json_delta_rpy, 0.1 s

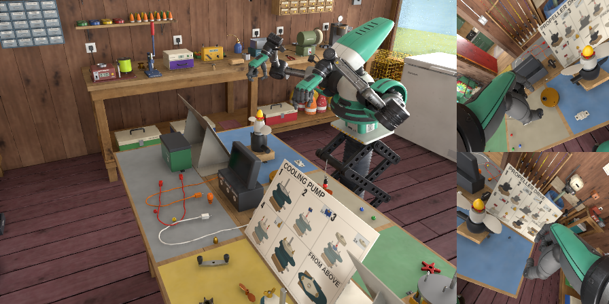R 495 -233 1142, -1 0 -100, 100 2 -1, 25, tips 16 19 107, 17 75 108, 6 44 74, -10 40 66, -21 39 59. L 486 167 1142, -1 0 -100, -100 -1 1, 29, tips 16 -16 124, 15 -77 126, 6 -43 74, -10 -40 66, -21 -39 60. Base. Camera 1311 1342 1657, -34 -82 -46, -92 39 -1

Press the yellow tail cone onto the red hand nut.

{"done": true}
